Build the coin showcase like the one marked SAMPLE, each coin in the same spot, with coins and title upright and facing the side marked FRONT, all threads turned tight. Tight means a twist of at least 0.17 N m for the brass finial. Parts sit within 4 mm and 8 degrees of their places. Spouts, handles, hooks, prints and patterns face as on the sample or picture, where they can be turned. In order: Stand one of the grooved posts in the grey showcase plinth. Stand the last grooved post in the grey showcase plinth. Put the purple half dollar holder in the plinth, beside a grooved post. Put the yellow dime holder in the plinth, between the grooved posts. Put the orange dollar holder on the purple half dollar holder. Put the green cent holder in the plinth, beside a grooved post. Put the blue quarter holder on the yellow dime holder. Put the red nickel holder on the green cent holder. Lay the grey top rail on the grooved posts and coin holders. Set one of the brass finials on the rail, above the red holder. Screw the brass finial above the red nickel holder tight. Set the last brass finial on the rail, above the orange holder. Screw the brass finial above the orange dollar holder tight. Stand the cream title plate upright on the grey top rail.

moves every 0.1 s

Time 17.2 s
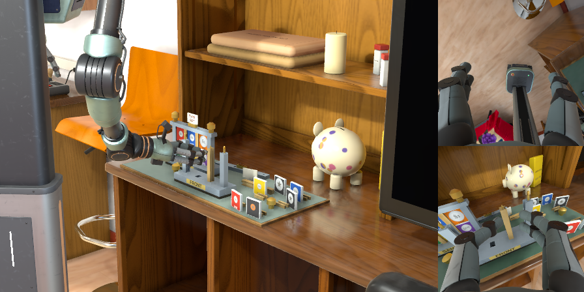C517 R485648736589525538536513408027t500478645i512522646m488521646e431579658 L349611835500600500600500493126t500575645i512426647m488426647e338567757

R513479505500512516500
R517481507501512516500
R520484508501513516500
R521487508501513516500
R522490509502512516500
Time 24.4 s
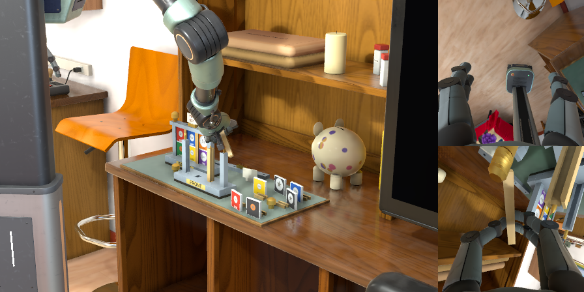C517 R501641758523549584408539503005t500488644i512510646m488510645e489556652 L349611835500600500600500493126t500575645i512426647m488426647e338567757

R481495501512515501500
R481497500512516501500
R481500499512517502500
R482502498512516502500
R482504497512516502500
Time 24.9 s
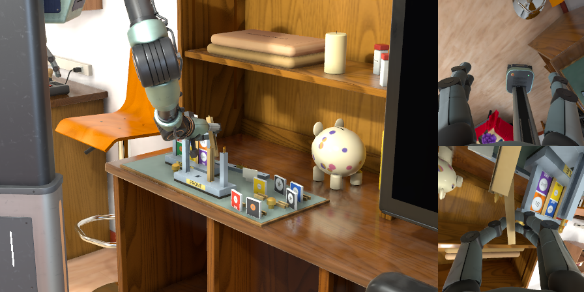C517 R492641758547532582413532537005t500488644i512510646m488510645e464569649 L349611835500600500600500493126t500575645i512426647m488426647e338567757

R483507496513515502500
R484509496514514502500
R485510495515513502500
R487511494516511502500
R488513494517509501500
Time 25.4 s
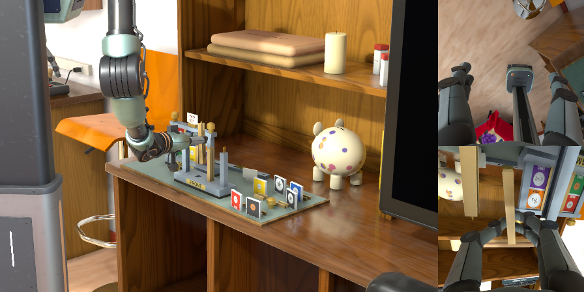C517 R485645755564513576423515562005t500488644i512510646m488510645e444578656 L349611835500600500600500493126t500575645i512426647m488426647e338567757

R490514494516507501500
R491515495514506501500
R494513496510504500500
R497512498
R499509499501500500500
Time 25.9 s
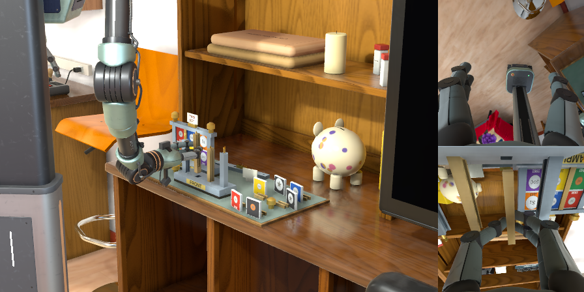C517 R482652754570500572428503570005t500488644i512510646m488510645e439584670 L349611835500600500600500493126t500575645i512426647m488426647e338567757

hold
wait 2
Rt500526486i500478489m500478489
hold
R501500499
hold
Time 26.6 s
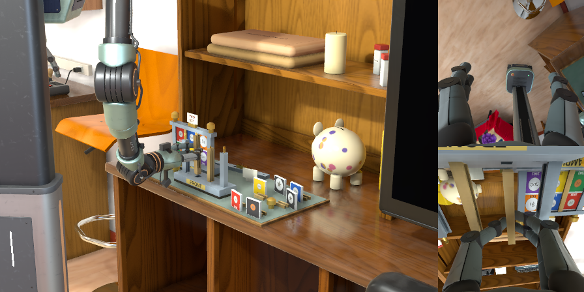C517 R482653754569500572428503569005t500488644i512510646m488510645e439585670 L349611835500600500600500493126t500575645i512426647m488426647e338567757

hold
hold
R500501499501500501500
R501503499502500502500
R501504499
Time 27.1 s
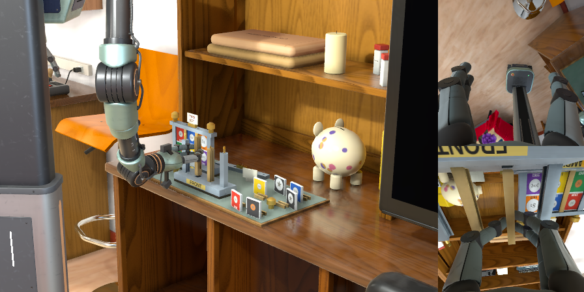C517 R483654754569500572428501569005t500488644i512510646m488510645e439585671 L349611835500600500600500493126t500575645i512426647m488426647e338567757

R500504499
R499504499
R499504499
hold
R500501499
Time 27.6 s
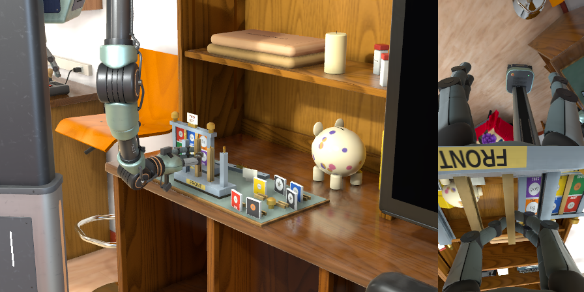C517 R483656754569500572428501569005t500488644i512510646m488510645e439586674 L349611835500600500600500493126t500575645i512426647m488426647e338567757

hold
hold
R500503499
R500506498
R500508498
R500509498
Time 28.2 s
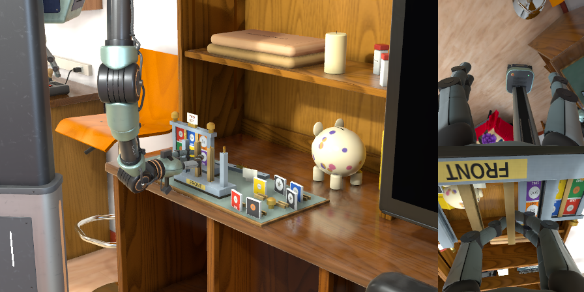C517 R483658753569500572428501569005t500488644i512510646m488510645e440587676 L349611835500600500600500493126t500575645i512426647m488426647e338567757

R500509499
R500508499
R500508498
R500509498
R500510498t500527484i500479489m500479489
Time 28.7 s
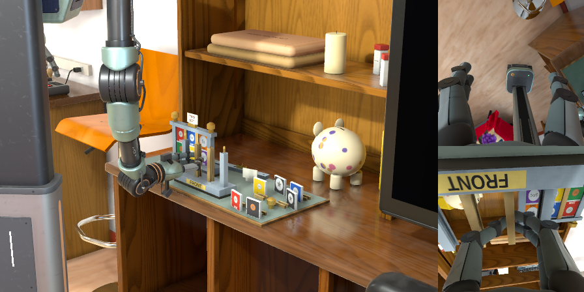C517 R483660754569498572428500569005t500488644i512509646m488510646e440588682 L349611834500600500600500493126t500575645i512426647m488426647e338567757

R500510497
R500510497
hold
hold
R500505498t500514493i500489495m500489495
R500501499498500502500t500501500i500499500m500499500
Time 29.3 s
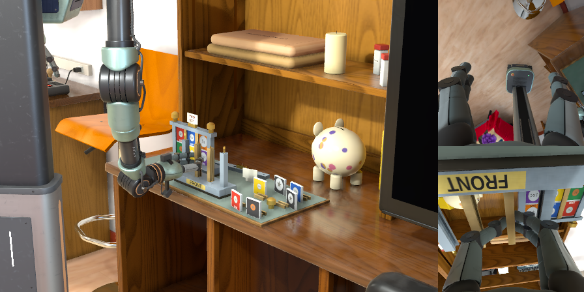C517 R483660754569498572428501569005t500488644i512509646m488510646e440588682 L349611834500600500600500493126t500575645i512426647m488426647e338567757

R500500499t500499500i500501500m500501500
Rt500498500i500502500m500503500
Rt500497500i500503500m500503500
Ri500503500m500503500
hold
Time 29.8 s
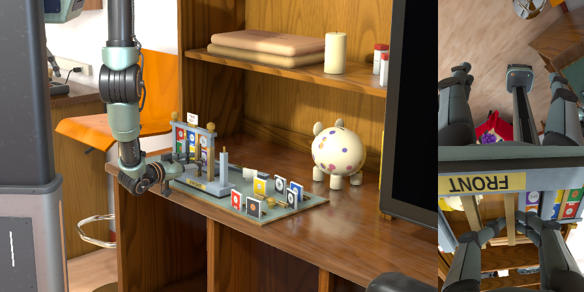C517 R483660754569500572428500569013t500483645i512513646m488514646e440587680 L349611835500600500600500493126t500575645i512426647m488426647e338567757

R499499498i500504500m500503500
R496499495t500499500i500504500m500503500
R492499491t500498500m500503500
R486499485t500498501
R484500481499499500500t500498501i500502501m500502501
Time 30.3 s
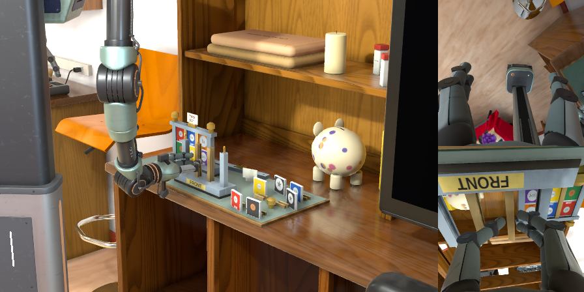C517 R480660751569500572428500569019t500481645i512518646m488517646e438587678 L349611835500600500600500493126t500575645i512426647m488426647e338567757

R486500479495495501500
R491500478491491502500
R497500478488488503500
R502500479486487504500
R506500480485487504500
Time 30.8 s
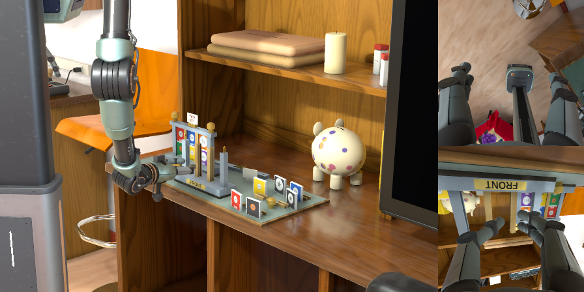C517 R476661740557516580418508557022t500480646i512519647m488519647e439580659 L349611835500600500600500493126t500575645i512426647m488426647e338567757

R509500481485487504500
R512500483486487504500
R515499482485487504500
R517499483485487504500
R518500484485487504500
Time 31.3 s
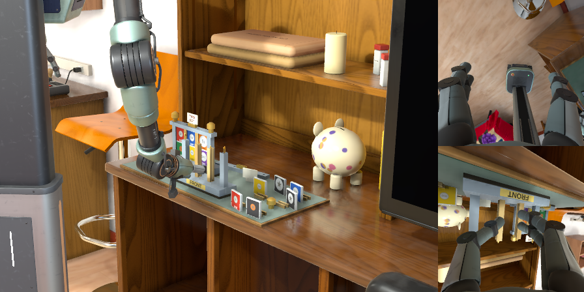C517 R482662731536542584407514533022t500480646i512519647m488519647e454568644 L349611835500600500600500493126t500575645i512426647m488426647e338567757

R520500486485488504500
R522499487484488503500
R524499488484488503500
R524499490485488503500
R525498491484489503500
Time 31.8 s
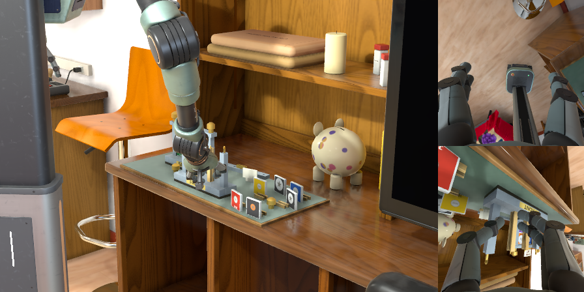C517 R493663725515565574401514508022t500480646i512519647m488519647e477556642 L349611835500600500600500493126t500575645i512426647m488426647e338567757

R524497493485490503500
R518497495488492502500
R514497497491495501500
R511497498493496501500
R509498498493496501500
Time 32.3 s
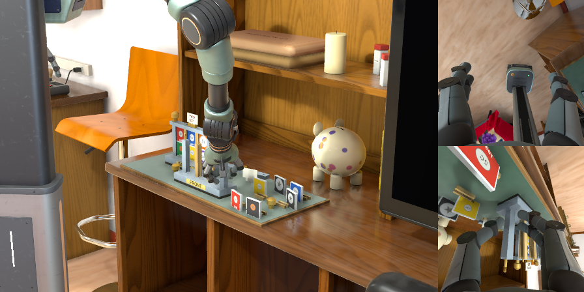C517 R502662723504580560401510493022t500480646i512519647m488519647e493546648 L349611835500600500600500493126t500575645i512426647m488426647e338567757

R506498498495497500500
R504498499
R501499499
R499499499500500500500
hold
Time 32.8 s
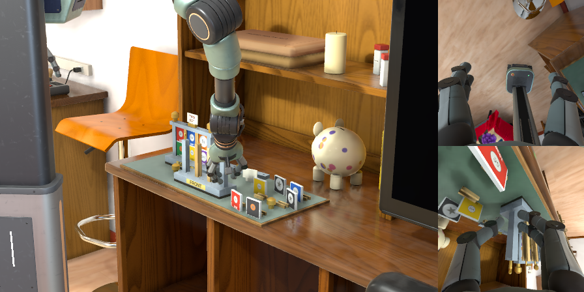C517 R504662723502582557401510490022t500480646i512519647m488519647e496544650 L349611835500600500600500493126t500575645i512426647m488426647e338567757

R499499499
hold
hold
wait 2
R506496499496498500500
R513495498492496499500
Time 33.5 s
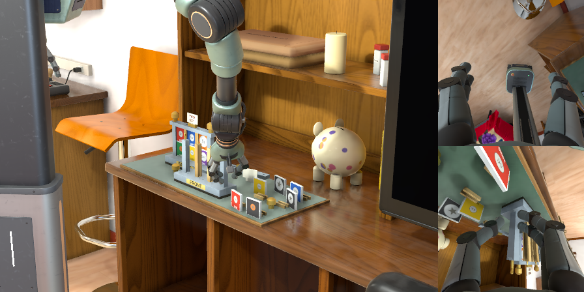C517 R506661722501585553401509487022t500480646i512519647m488519647e498543651 L349611835500600500600500493126t500575645i512426647m488426647e338567757

R517494498490495498500
R518495499489495498500
R521494500485494499500
R522492500482494500500
R519490502481493501500
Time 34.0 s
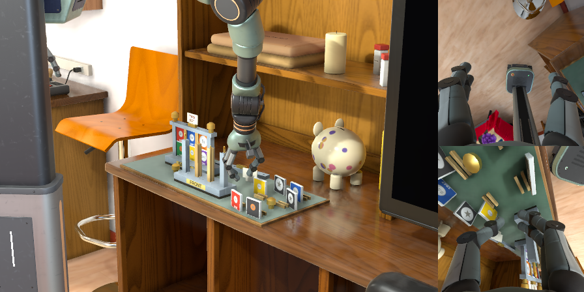C517 R516659722499594534403507477022t500480646i512519647m488519647e509535663 L349611835500600500600500493126t500575645i512426647m488426647e338567757

R516490502482492501500
R513490502482492501500
R510490501483492501500
R508489501484493502500
R506491500488494501500
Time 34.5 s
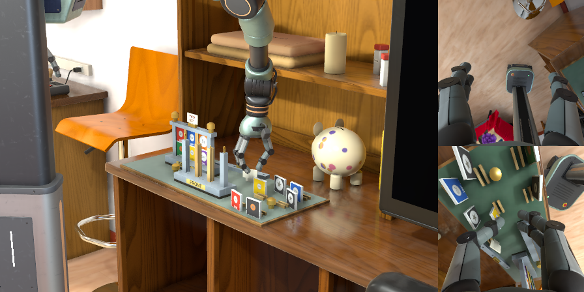C517 R523654722493600501407494463022t500480646i512519647m488519647e514533674 L349611835500600500600500493126t500575645i512426647m488426647e338567757

R502495499494497500500
R500498499498499500500
hold
hold
B499497500
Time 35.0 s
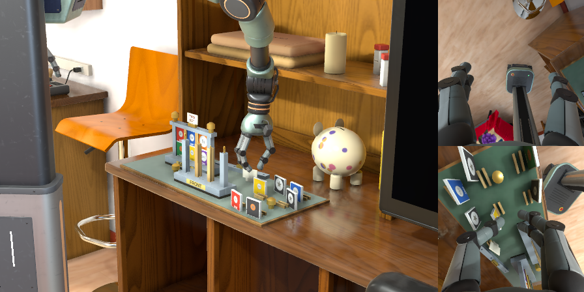C517 R523654722493600497408492461022t500480646i512519647m488519647e514534674 L349611835500600500600500493126t500575645i512426647m488426647e338567757

B495488500
B488473499
B482460499
R505502495 B479453499
B479453499
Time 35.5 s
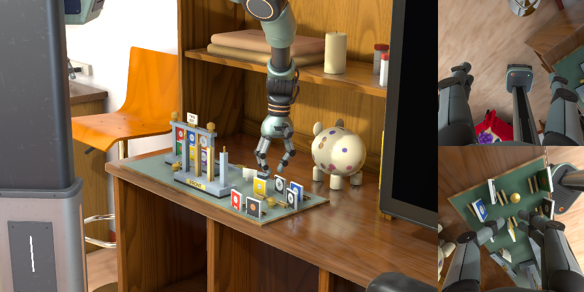C517 R540654713493600497408493461022t500480646i512519647m488519647e528534667 L366611826500600500600500493126t500575645i512426647m488426647e352567750

L502498498 B482460498
B489474499
B496490500
hold
hold
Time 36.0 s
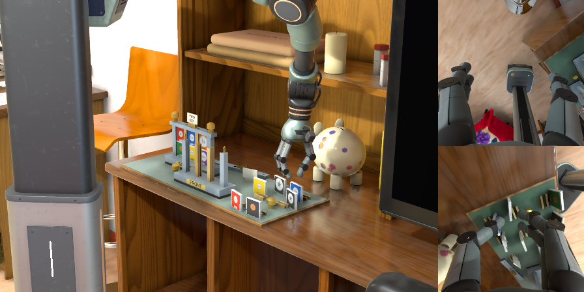C517 R549654708493600497408492462022t500480646i512519647m488519647e540534661 L376611821499600500600501493126t500575645i512426647m488426647e363567744

hold
hold
hold
hold
hold
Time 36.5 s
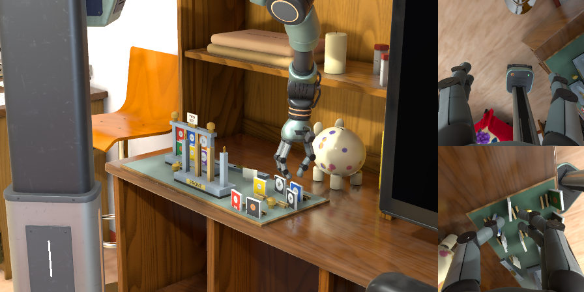C517 R549654708493600497408492462022t500480646i512519647m488519647e539534661 L376611821500600500600500493126t500575645i512426647m488426647e364567744

hold
hold
R498505500
R499514499
R499519498
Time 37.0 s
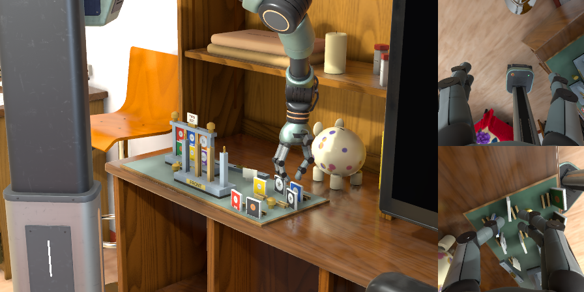C517 R548657709493600497408492462022t500480646i512519647m488519647e536539659 L375611822500600500600500493126t500575645i512426647m488426647e364567744

R499517499
R498510500
hold
hold
hold
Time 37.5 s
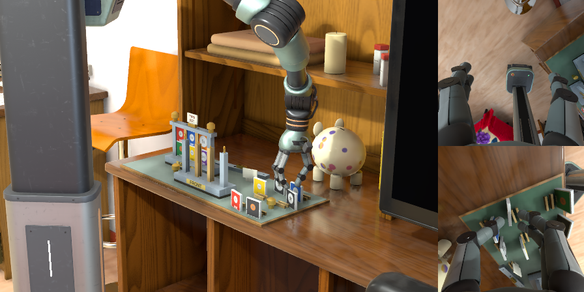C517 R548661709493600497408492461022t500480646i512519647m488519647e532547657 L375611822500600500600500493126t500575645i512426647m488426647e364567744

hold
hold
R499498498
R499497498
hold
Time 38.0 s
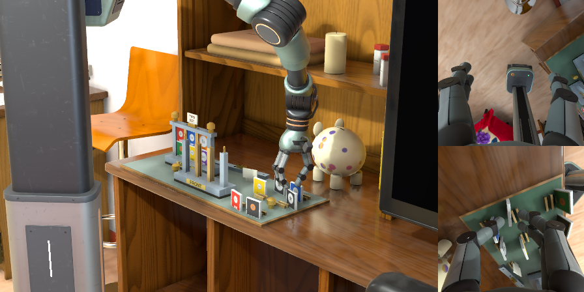C517 R548661709493600497408492461022t500480646i512519647m488519647e532546657 L375611822500600500600500493126t500575645i512426647m488426647e364567744

hold
L499499499
hold
R499502499
R500509499500499500500
R500515499500498500500t500505500i500494500m500494500
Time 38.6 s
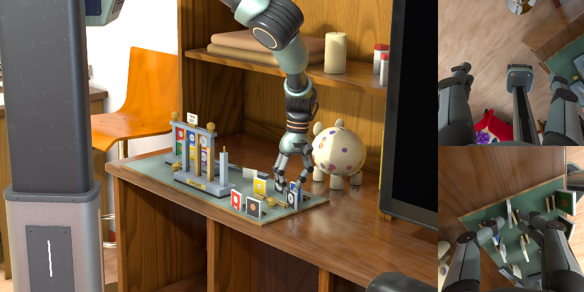C517 R548664709493600497408492461022t500480646i512519647m488519647e531549657 L375611822500600500600500493126t500575645i512426647m488426647e364567744

R499517499
R498513499t500505500i500494500m500494500
Rt500505500i500494500m500494500
Rt500505500i500494500m500494500
Rt500505500i500494500m500494500
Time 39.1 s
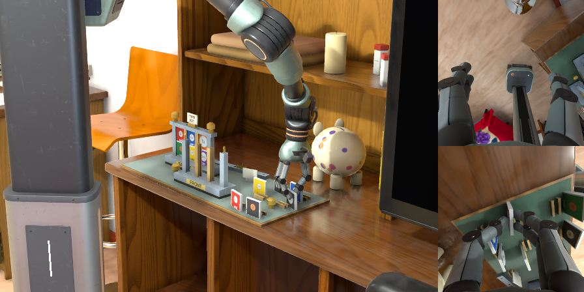C517 R548668709493600497409492460005t500488646i512510647m488510647e527555658 L375611822500600500600500493126t500575645i512426647m488426647e364567744

Rt500505500i500493499m500494499
Rt500509496i500492497m500492497
Rt500520489i500484492m500484492
Rt500530480i500477486m500477486
R499499499
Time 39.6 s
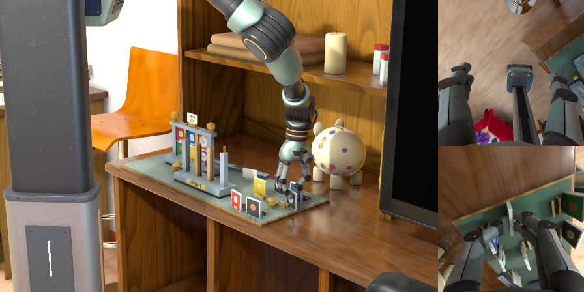C517 R548668709493600497409492460000t500490645i512508647m488508647e527555658 L375611822500600500600500493126t500575645i512426647m488426647e364567744

Rt500530481i500476486m500476486
R499499499t500529482m500475487
R499497499
R500493499
R500487499
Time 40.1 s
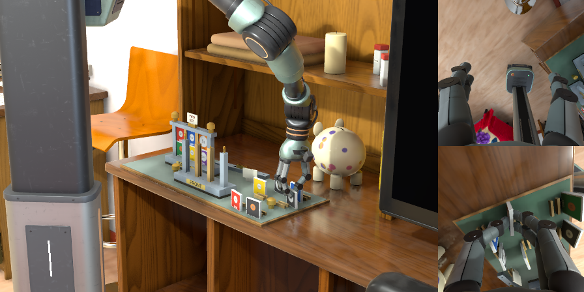C517 R548667708493600497409492460000t500491645i512508647m488508647e527554658 L375611822500600500600500493126t500575645i512426647m488426647e364567744

R500479499
R497474502500502500500
R492474509499507501500
R486477516498513502500
R481479522497517502500
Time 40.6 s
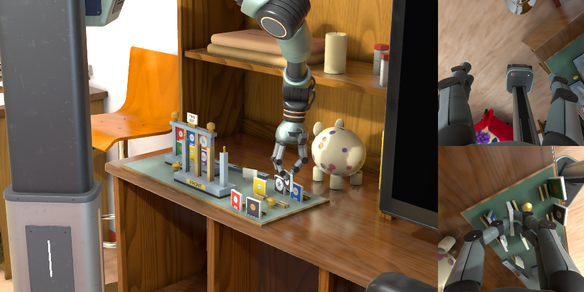C517 R545655713491600496405491472000t500491645i512508647m488508647e535543659 L375611822500600500600500493126t500575645i512426647m488426647e364567744

R477480526498519501500
R473480530498520501500
R471481530499520501500
R468480530501520501500
R467480529502520500500
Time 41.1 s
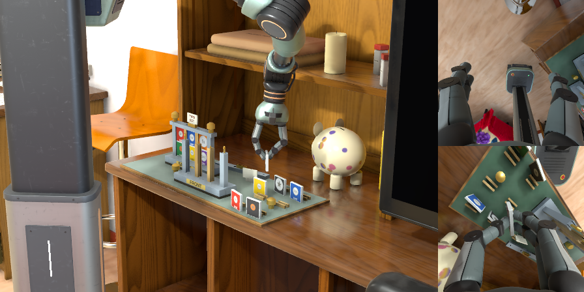C517 R532647727489599497401489503000t500491645i512508647m488508647e535544662 L375611822500600500600500493126t500575645i512426647m488426647e364567744

R464480529502521499500
R463481525503520498500
R462480522504520497500
R463480517504519497500
R463481512503520496500
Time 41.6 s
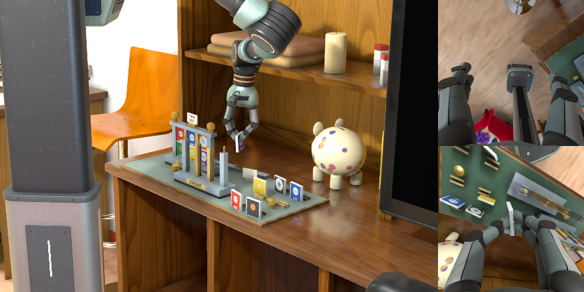C517 R512636741494600507409492540000t500491645i512508647m488508647e530552662 L375611822500600500600500493126t500575645i512426647m488426647e364567744

R465483506503520495500
R468485499502519494500
R471486494501518493500
R477489490500517493500
R483491490500522495500
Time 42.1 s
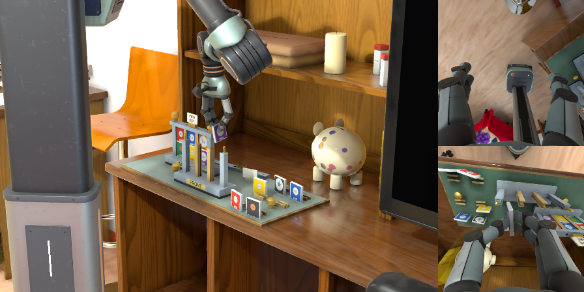C517 R499630740507599509424499565000t500491645i512508647m488508647e514568657 L375611822500600500600500493126t500575645i512426647m488426647e364567744

R492495493502537500500
R497498497504550503500
R500500499505557505500
R500500500506557505500
R500499499506558504500
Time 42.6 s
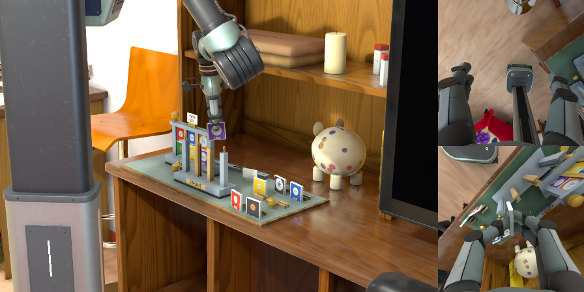C517 R497629739510599508497492600000t500491645i512508647m488508647e510571656 L375611822500600500600500493126t500575645i512426647m488426647e364567744

R499499498506559504500
R498499498506558505500
R499503499505550504500
R500512499503529502500
R499516499
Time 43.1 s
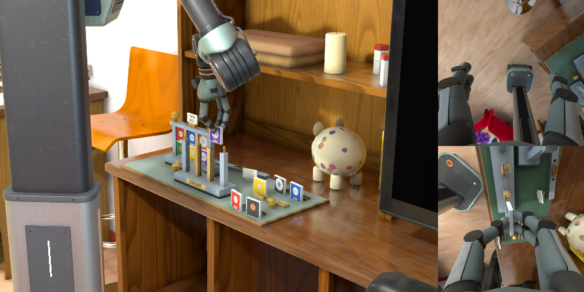C517 R497632738510599508575487565000t500491645i512508647m488508647e508572656 L375611822500600500600500493126t500575645i512426647m488426647e364567744

R499510498
R499502499
hold
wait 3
R499499500
hold
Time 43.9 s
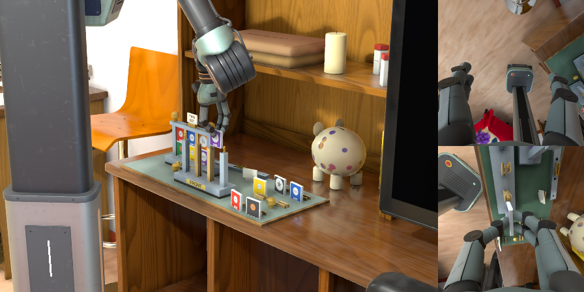C517 R497634738510599508575487565000t500491645i512508647m488508647e505573655 L375611822500600500600500493126t500575645i512426647m488426647e364567744

Rt500528483m500474486
hold
hold
R501502499
R501505500500500501500
R501505500
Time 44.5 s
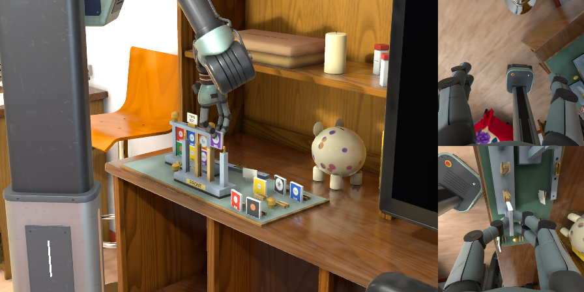C517 R498635739509599508575488565000t500491645i512508647m488508647e505573656 L375611822500600500600500493126t500575645i512426647m488426647e364567744

R500504500
R499503499
R499502499
R499502498
R499502499
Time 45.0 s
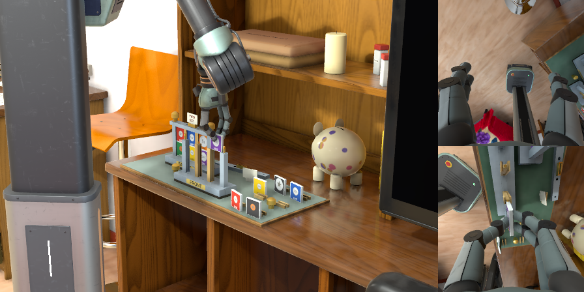C517 R498637739509599508575488565000t500491645i512508647m488508647e504574656 L375611822500600500600500493126t500575645i512426647m488426647e364567744

hold
hold
R500499499
hold
R499500498
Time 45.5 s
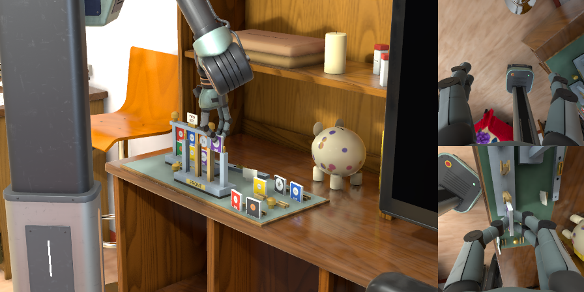C517 R498638739509599508575488565000t500491645i512508647m488508647e504574656 L375611822500600500600500493126t500575645i512426647m488426647e364567744

R499506499
R499513499
R499523499
R499530499
R499533499
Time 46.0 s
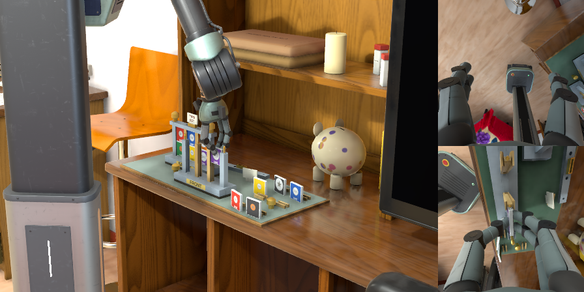C517 R498649739509599508575488565000t500491645i512508647m488508647e498577656 L375611822500600500600500493126t500575645i512426647m488426647e364567744

R499531500
R499527499
R499521499t500522488i500481491m500480490
R499515499t500508496i500493497m500493497
R499510499t500499500i500501500m500501500
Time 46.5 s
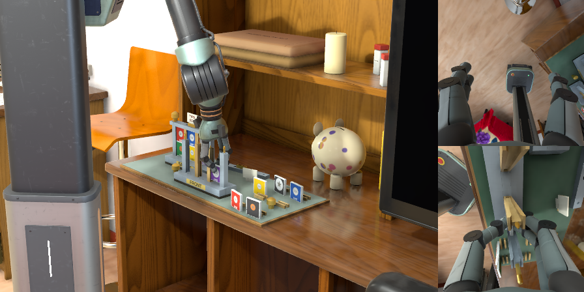C517 R498661739509599508575488565002t500490645i512508647m488508647e491581657 L375611822500600500600500493126t500575645i512426647m488426647e364567744

Rt500498500i500502500m500502500
R500500499t500497500i500503500m500503500
Rt500497500i500504500m500504500
Rt500495500i500505500m500506500
Rt500497500m500504500
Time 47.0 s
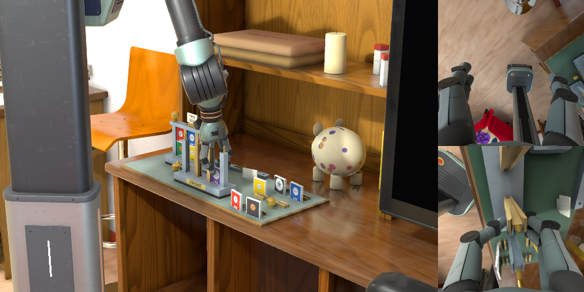C517 R498661739509599508575488565013t500484645i512514647m488514647e490581658 L375611822500600500600500493126t500575645i512426647m488426647e364567744

hold
R499498499
R499492499
R499484499
R500473499
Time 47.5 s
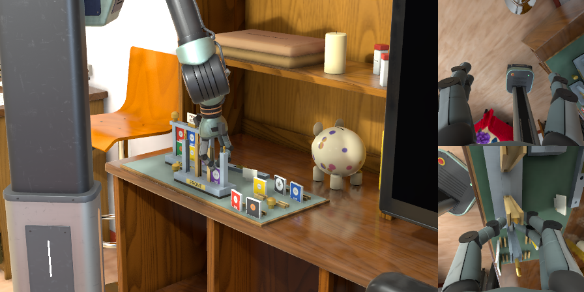C517 R498657739509599508575488565015t500484645i512515647m488515647e491580657 L375611822500600500600500493126t500575645i512426647m488426647e364567744

R500464499
R500457499
R501458500t500496500i500504499m500504499
R510468503
R521481506499500501500i500503500m500503500
